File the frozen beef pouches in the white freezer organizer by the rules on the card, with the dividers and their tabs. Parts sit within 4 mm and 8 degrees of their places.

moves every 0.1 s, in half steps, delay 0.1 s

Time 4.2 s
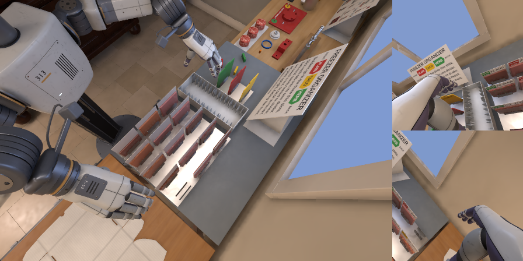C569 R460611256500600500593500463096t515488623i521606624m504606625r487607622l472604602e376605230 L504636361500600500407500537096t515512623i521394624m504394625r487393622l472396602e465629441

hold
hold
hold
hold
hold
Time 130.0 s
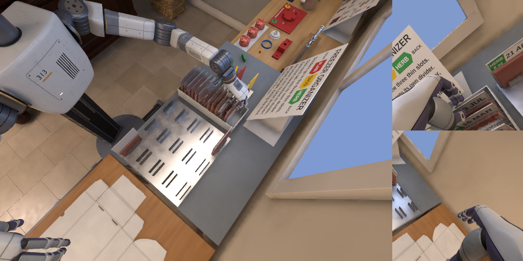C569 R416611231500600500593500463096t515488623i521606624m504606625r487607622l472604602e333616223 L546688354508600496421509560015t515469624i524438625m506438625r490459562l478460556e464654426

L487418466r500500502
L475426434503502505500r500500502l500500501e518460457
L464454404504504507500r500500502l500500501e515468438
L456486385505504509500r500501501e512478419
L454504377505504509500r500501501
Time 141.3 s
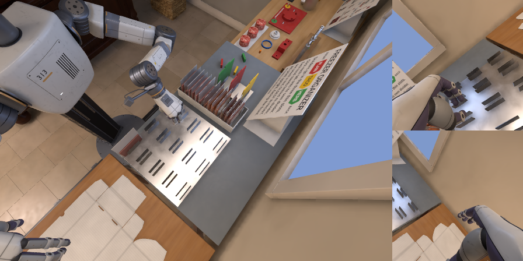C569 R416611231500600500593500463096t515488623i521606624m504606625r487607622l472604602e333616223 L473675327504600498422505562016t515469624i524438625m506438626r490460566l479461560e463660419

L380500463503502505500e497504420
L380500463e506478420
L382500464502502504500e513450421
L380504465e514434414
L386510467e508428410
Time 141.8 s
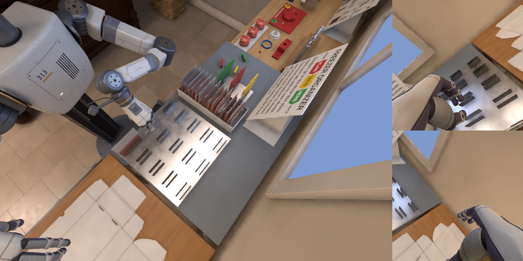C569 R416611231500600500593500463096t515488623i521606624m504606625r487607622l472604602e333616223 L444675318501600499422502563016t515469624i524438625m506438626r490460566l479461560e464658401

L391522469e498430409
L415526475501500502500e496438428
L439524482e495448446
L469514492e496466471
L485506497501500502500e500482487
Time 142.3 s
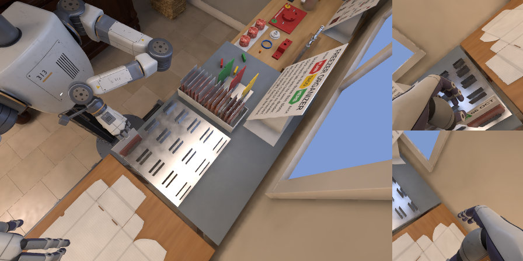C569 R416611231500600500593500463096t515488623i521606624m504606625r487607622l472604602e333616223 L421679311501600500423501563016t515469624i524438625m506438626r490460566l479461560e464643382

hold
L500500500
hold
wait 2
L502522499e501496502
L502540499t500495500i500504501m500506500e505488504
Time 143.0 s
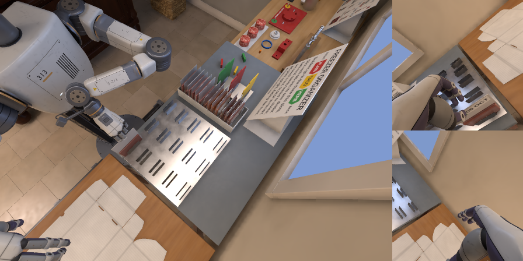C569 R416611231500600500593500463096t515488623i521606624m504606625r487607622l472604602e333616223 L419680311500600500422500563016t515469624i524438625m506438626r490460566l479461560e463640380

L504550498e502496504
L504540498t500495500i500506500m500506500e499506503
L502526499t500495500i500507499m500506499e499510503
Lt500495500i500507500m500505500
Lt500495500i500505500m500504500
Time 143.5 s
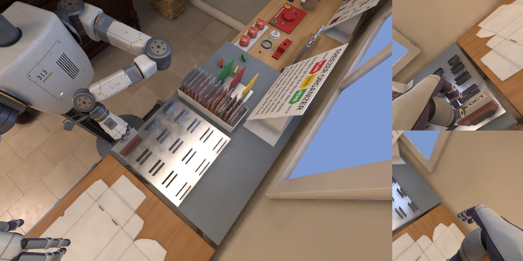C569 R416611231500600500593500463096t515488623i521606624m504606625r487607622l472604602e333616223 L420689310500600500422500563002t515463625i524445626m506446626r490460566l479461560e464640381

Lt501492497i499504498m500504498
Lt503474488i497511494m499512492r500500498l500499498
Lt506461476i495518490m498519487r500500497l501500497
Lt507458473i494520489m498521486r500500497l501499497
Li494521489m497522486r500500497l501499497
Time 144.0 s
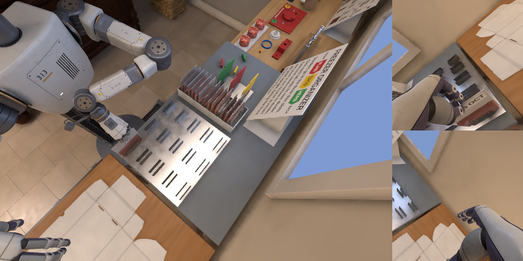C569 R416611231500600500593500463096t515488623i521606624m504606625r487607622l472604602e333616223 L420689310500600500422500563000t515459624i524448625m507448625r490460564l479461558e464640381

Li495522488r500500497
Lr500500497l500500498
Li494521489m497522485r500500497l500500498
hold
Lt506460474r500499498l500499498
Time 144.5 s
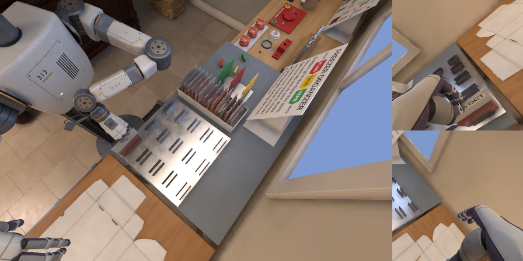C569 R416611231500600500593500463096t515488623i521606624m504606625r487607622l472604602e333616223 L420689310500600500423500563000t515458624i523448625m507448625r490460559l479460554e464640381

L500498500
hold
Lr499499499l500499499
L500498500
hold
Lr500499499
hold
L500496500
L498486501
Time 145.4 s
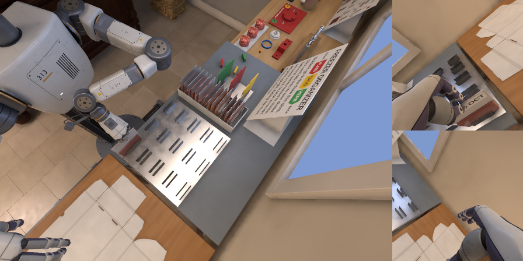C569 R416611231500600500593500463096t515488623i521606624m504606625r487607622l472604602e333616223 L420689310500600500423500563000t515458624i524448625m507448625r490458556l478458551e464640381

L498466501499500498500
L501438502496500497500e505460497
L505406502495500496500e507418496
Re498496501 L521390505495500496500e512382514
L540388511495500494500e518378543
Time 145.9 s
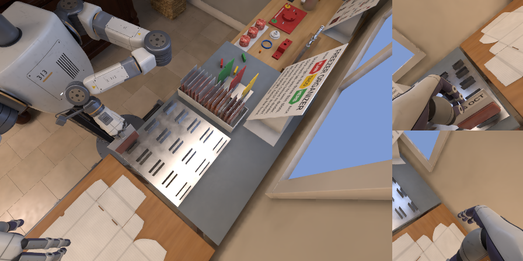C569 R417611231500600500593500463096t515488623i521606624m504606625r487607622l472604602e333616223 L421676311502600498423503563000t515458623i524448625m507448625r490458556l478458551e465633381

L567404520495500496500e521412575
L590426525496500497500e523456596
L608452530498500501500e521484609
L617470529496500502500e518508612
L619480530m497523484r500499499e513526608
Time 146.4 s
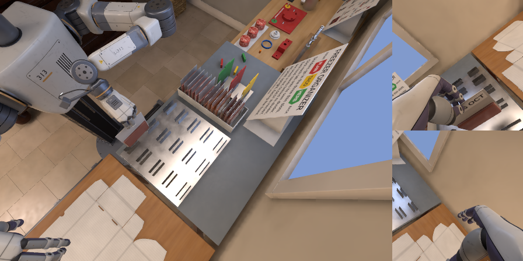C569 R416611231500600500593500463096t515488623i521606624m504606625r487607622l472604602e332616223 L439657316504600495423507563000t515458623i524448625m507448625r490458556l478458551e469615397

Re504504500 L618486531e507526596
L619488533498500501500e499518589
L620486532e495512581
L622486531496498502500e493510573
L620488532e492510563
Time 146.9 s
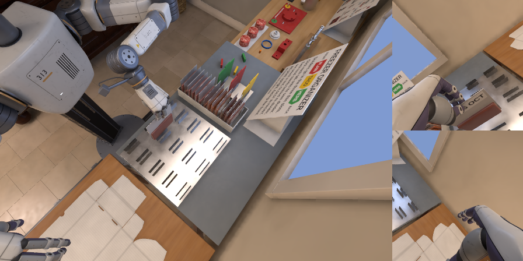C569 R416611231500600500593500463096t515488623i521606624m504606625r487607622l472604602e333616223 L468654323503600493423507563000t515458623i524448625m506448625r490457556l478458551e470619420

L620486532496500502500e491506552
L618486531
L618484531
L618486531497498499500
L619488530496498502500
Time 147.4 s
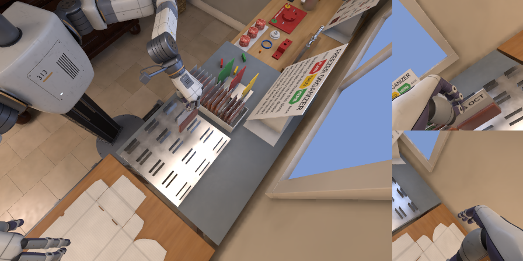C569 R416611231500600500593500463096t515488623i521606624m504606625r487607622l472604602e333616223 L496651331502600491423507563000t515458623i524448625m506448625r490457556l478458551e468621432

L619488530
L619486530e501496493
L618486531497500499500e503494485
L620484532e505492475
L618486531496500502500
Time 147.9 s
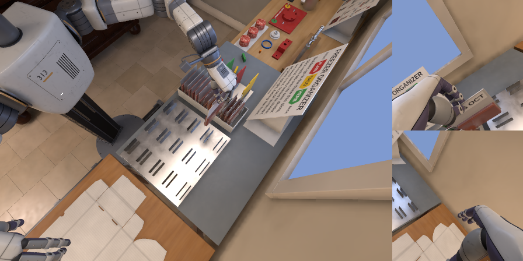C569 R417611231500600500593500463096t515488623i521606624m504606625r487607622l472604602e333616223 L525648338500599489422507563000t515458623i524448625m506448625r490457556l478458551e469621431

L619486530
L619486529t506460475i494520490
L606506526497498499500
L584542522
L555578514
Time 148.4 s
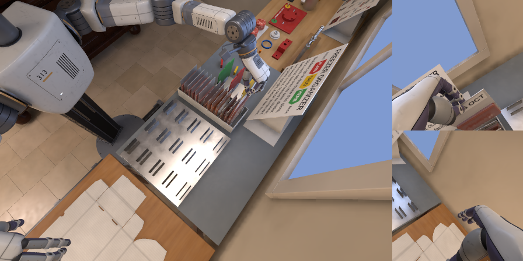C569 R417611231500600500593500463096t515488623i521606624m504606625r487607622l472604602e333616223 L552647345499599487422507562000t515458623i525448625m506448625r490457556l478458551e471620417

L526598507
L507590501
L500566500
L497536499
L497514499
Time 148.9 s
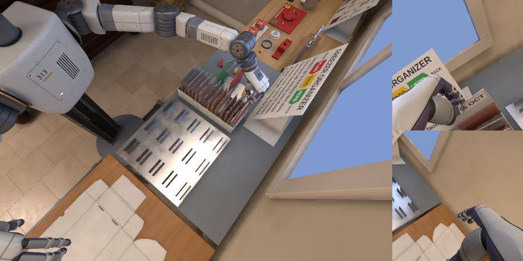C569 R417611231500600500593500463096t515488623i521606624m504606625r487607622l472604602e333616223 L557666346499599487422507562000t515458623i525448625m506448625r490457556l478458551e471629412

hold
hold
Lm497524483
L500502500
L497510508497504499500
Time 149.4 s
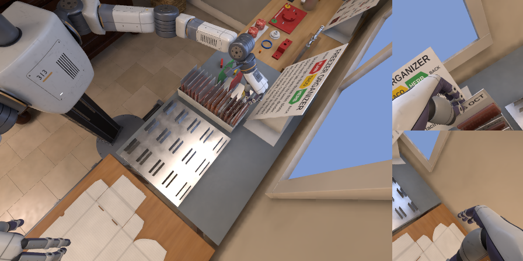C569 R417611231500600500593500463096t515488623i521606624m504606625r487607622l472604602e333616223 L557667346499599487422508562000t515458624i525448625m506448625r490457556l478458551e471630413

L497520515495508498500
L500526518e498514522
L506526515
L506528511
L506528508
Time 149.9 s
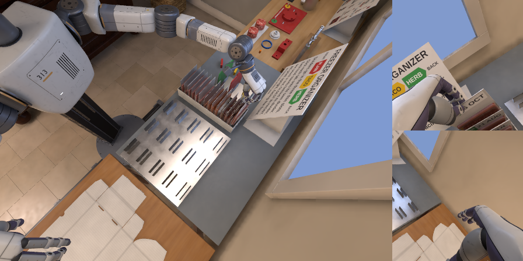C569 R417611231500600500593500463096t515488623i521606624m504606625r487607622l472604602e333616223 L557672349500599485424510564000t515458624i525448625m506448625r490457556l478458551e470633416

L505528504
L502526504
L499520503502500499500
L501508502
hold
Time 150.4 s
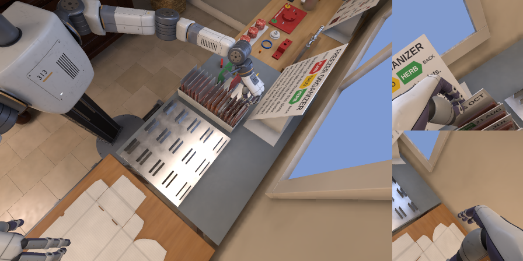C569 R417611231500600500593500463096t515488623i521606624m504606625r487607622l472604602e333616223 L558678350500599485424510564000t515458624i525448625m506448625r490457556l478458551e470636416

L500498500
hold
L498508496503500492500
L491526487507498483500
L484542479508498480500
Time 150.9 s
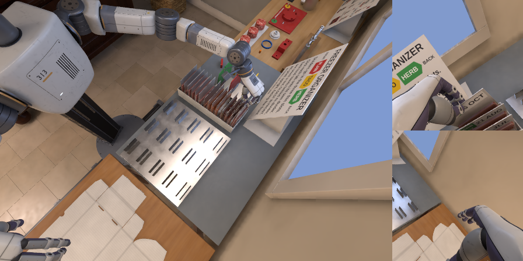C569 R416611231500600500593500463096t515488623i521606624m504606625r487607622l472604602e333616223 L558679350503599486424511564000t515458624i525448625m506448625r490457556l478458551e470636416

L483548480507498483500
L489542488506500490500
L495532494
L499520498t502478490i497510495m498513492
L501508497t500501500i500501500m500501500
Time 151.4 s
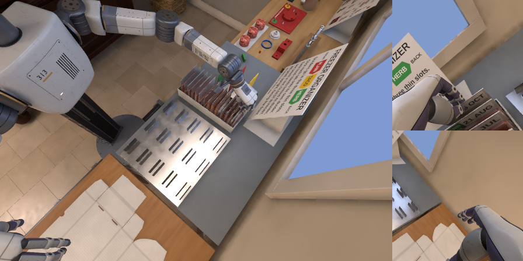C569 R417611231500600500593500463096t515488623i521606624m504606625r487607622l472604602e333616223 L555689347512599491425515564000t515458624i525448625m507448625r490457556l478458551e469641420

L504500498t500502500i500498500m499498500
Lt499503500i500496500m498496500
Lt499507500i501490500m500491499r500501502l500501501
Lt499509500i499491500m499491500r500504503l500500503
Lt500505500i499495500m499495500r500501505l500501503
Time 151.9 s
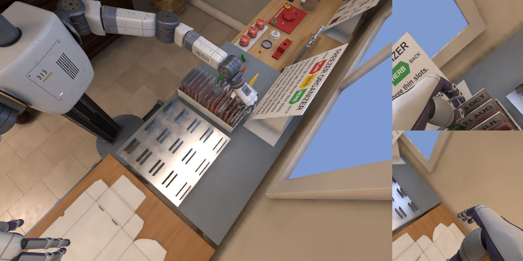C569 R416611231500600500593500463096t515488623i521606624m504606625r487607622l472604602e333616223 L556689346512599491425515564009t515465624i525440626m507441625r490458557l478459552e469642419

L500496500r500501503l501502506
L500482500r500500506e504484503
L498460501l500500503
L500428513501498502500r500500504l500500502
L499414532502498504500
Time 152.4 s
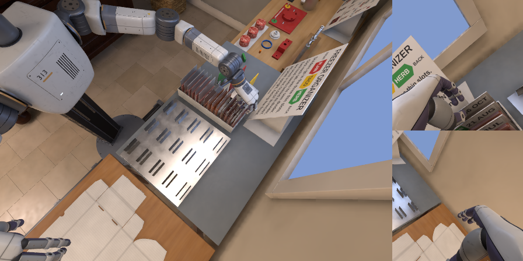C569 R417611231500600500593500463096t515488623i521606624m504606625r487607622l472604602e333616223 L556684346512599491425515564016t515468624i524438625m506438625r490460565l478460558e469639419

L498428566504498507500
L498464596506500508500
L500490617508500511500
L499498620506500512500e486490564
L497502621506498512500e483490563
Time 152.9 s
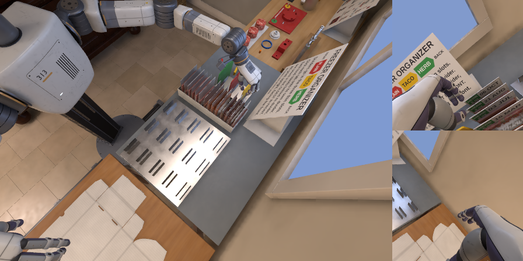C569 R416611231500600500593500463096t515488623i521606624m504606625r487607622l472604602e333616223 L555673366507600496424508564016t515468624i524438625m506438625r490460566l478461559e468633430

L497504619507498510500e485492557
L497510612506500508500e480498553
L499516602
L498518578
L499512550
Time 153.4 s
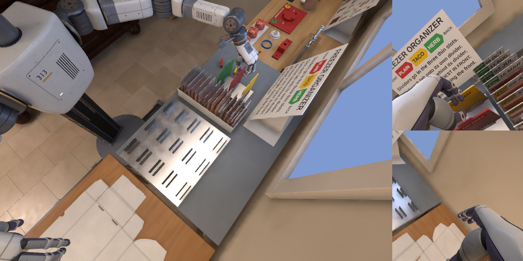C569 R416611231500600500593500463096t515488623i521606624m504606625r487607622l472604602e333616223 L554675392500600500423500564016t515468624i524438625m506438625r490460566l478461559e464632444

L499506523
hold
hold
hold
hold
L501520502
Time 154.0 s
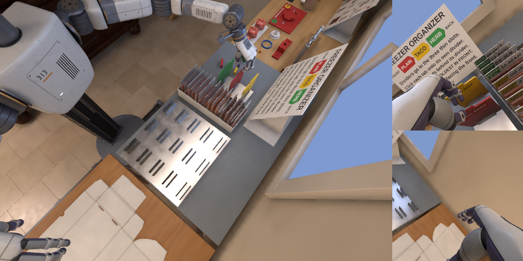C569 R416611231500600500593500463096t515488623i521606624m504606625r487607622l472604602e333616223 L554676397500600500423500564016t515468624i524438625m506438625r490460566l478461559e463633447

L501540502500498500500t500496500i499505500m500504500
L501552502
L503542501t500496500i500506500m500504500
L501526502t500497500i500506500m500504500
Lt500497500i500506500m500504500
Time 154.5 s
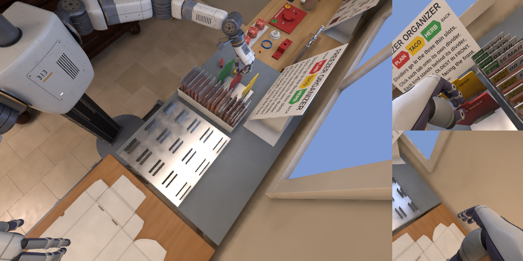C569 R417611231500600500593500463096t515488623i521606624m504606625r487607622l472604602e333616223 L555685397500600500423500563006t515464624i524444626m506443625r490460566l478461559e462637447

Lt500497500i500505499m500505500
Lt500501500i500502499m500505500
Lt501491497i499506498m500503498
Lt503473489i496513495m499509494r500500498l500500498
Lt506459477i494520490m499516489r500500497
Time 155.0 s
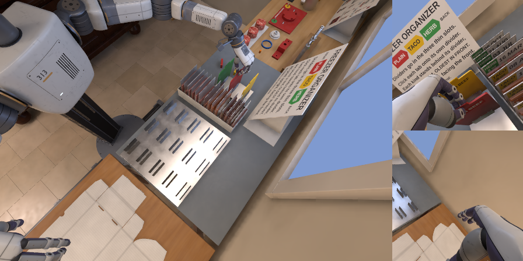C569 R416611231500600500593500463096t515488623i521606624m504606625r487607622l472604602e333616223 L555685397500600500423500563000t515463624i524448625m506448625r490460566l478461559e462637447

Lt506458474i494522488m499518488r500500497l501500497
Li494524487m499520487r500500497
Lt507459474r500500497l501499498
Lr500500497l501499498
Lm498519488r500500497l500500498
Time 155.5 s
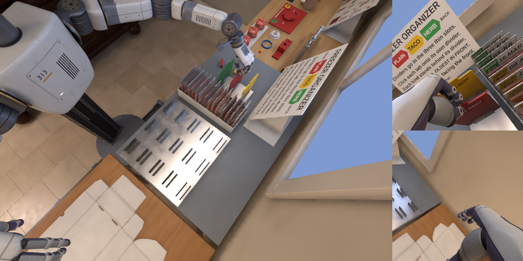C569 R416611231500600500593500463096t515488623i521606624m504606625r487607622l472604602e333616223 L555685397500600500423500563000t515460623i523448626m506448624r490460561l479460555e462637447

L500498500l500500498
L500486500r500499497l500500498
L500464500
L500432500499500498500l500499498
L498402501495500496500
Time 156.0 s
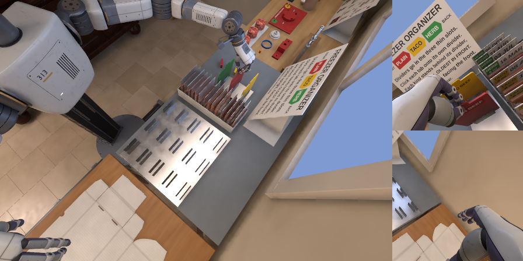C569 R417611231500600500593500463096t515488623i521606624m504606625r487607622l472604602e333616223 L555681397500600500423500563000t515460623i523448626m507448624r490459557l479460552e462636447

L496380502495500496500r499499499e498450513
L495372503495500496500
L482374500495500496500
L461386502497500495500r500498500
L432402504497500495500
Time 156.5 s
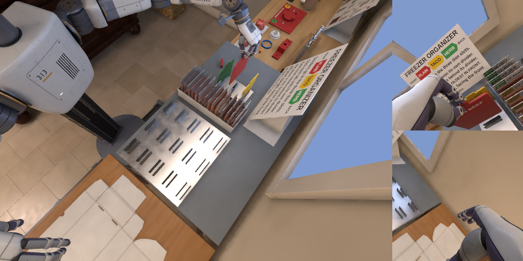C569 R416611231500600500593500463096t515488623i521606624m504606625r487607622l472604602e333616223 L553654397504600496423506563000t515460623i523448626m507448624r490458556l478459551e462626450

L404430507
L385458508497500499500
L376482508
L373498507e431498579
L373504507
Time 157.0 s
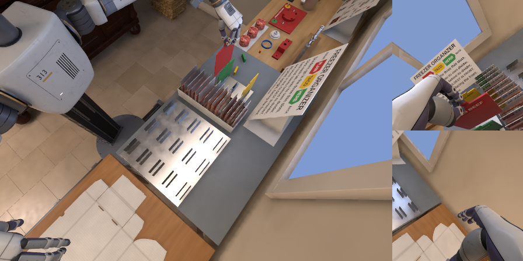C569 R416611231500600500593500463096t515488623i521606624m504606625r487607622l472604602e333616223 L529641399507600495423509563000t515460623i523448626m507448624r490457556l478459551e451623466

L370504507
L370504507
L375506506
L382506507
L403512505
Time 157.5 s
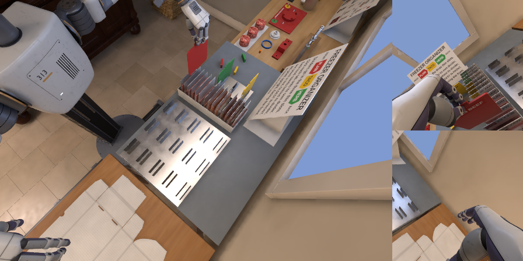C569 R416611231500600500593500463096t515488623i521606624m504606625r487607622l472604602e333616223 L499642401507600495423509563000t515460623i523448626m507448624r490457556l478459551e434623482

L440520502
L473522500
hold
hold
L500500500
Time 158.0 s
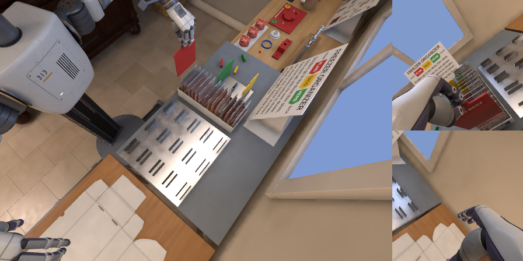C569 R417611231500600500593500463096t515488623i521606624m504606625r487607622l472604602e333616223 L488645401507600494423509563000t515460623i523448626m507448624r490457556l478459551e425623487

hold
L499504498500498500500
L503526496499496503500
L504554495498494505500
L505586497
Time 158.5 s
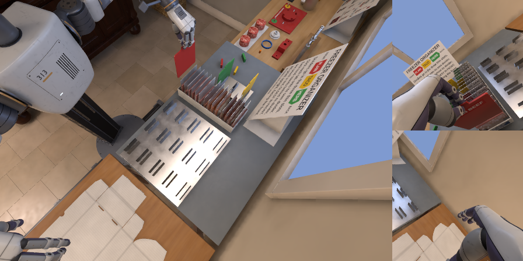C569 R416611231500600500593500463096t515488623i521606624m504606625r487607622l472604602e333616223 L488648401505600494422508562000t515460623i523448626m507448624r490457556l478459551e425624487

L502602499
L498588501
L498560501
L500538500
L500528500
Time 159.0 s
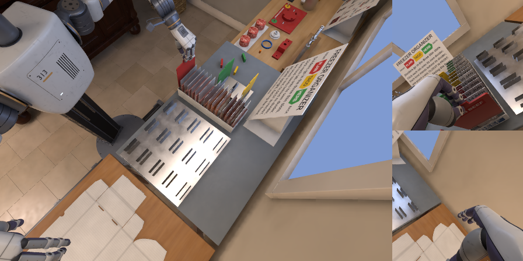C569 R416611231500600500593500463096t515488623i521606624m504606625r487607622l472604602e333616223 L488667401504600494421507561000t515460623i523448626m507448624r490457556l478459551e423625488

L498516501
L495506503
L494500505
L492500506
L496504505
